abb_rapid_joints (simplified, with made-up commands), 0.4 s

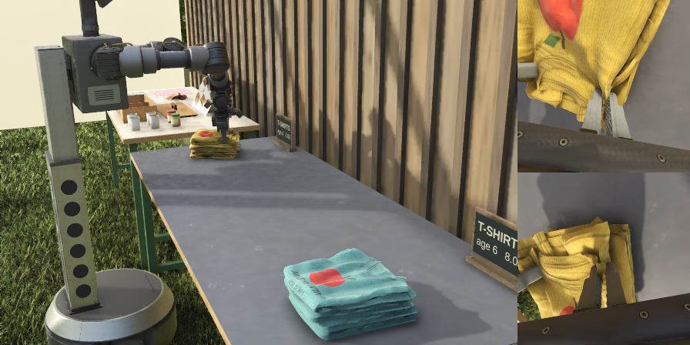R joints 92 10 -121 87 -42 -3 12, 571 -31 85, 17 28 -94, -38 -87 -33, 8. L joints 90 6 -127 57 -44 34 -53, 629 84 87, -9 -31 -95, 41 85 -32, 8. Torso joints 789. Base. Camera -309 -2330 673, 39 87 -29, 91 -42 -3
T_ROB_R: MoveAbsJ [91.8,10.1,-120.6,87.3,-41.7,-3.1,11.6], v10, fine, tool0;
T_ROB_R: g_MoveTo 7.9;
T_ROB_L: MoveAbsJ [90.5,5.9,-126.7,56.6,-44.3,33.5,-52.8], v10, fine, tool0;
T_ROB_L: g_MoveTo 7.6;
Set_torso [789.3];
Set_base [0.0,0.0,0.0];

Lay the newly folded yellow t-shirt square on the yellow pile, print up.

T_ROB_R: MoveAbsJ [90.7,10.1,-120.4,84.9,-41.3,0.1,10.5], v30, fine, tool0;
T_ROB_R: g_MoveTo 8.2;
T_ROB_L: MoveAbsJ [89.3,3.2,-129.0,51.1,-45.3,38.4,-53.7], v60, fine, tool0;
